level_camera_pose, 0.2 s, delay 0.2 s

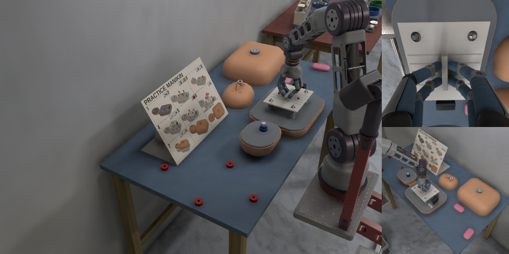R 389 986 1548, 0 100 1, -83 -1 56, 10, tips 19 -14 146, 18 12 147, -18 12 147, -18 -14 146. Base. Camera 1108, -3 60 80, 100 5 0
R597746637500600501417499556010t500500500i500500500m500500500r500500500 B500500500

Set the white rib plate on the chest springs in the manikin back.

R588736626501600503417499556035t500486500i500514500m500515500r500487500
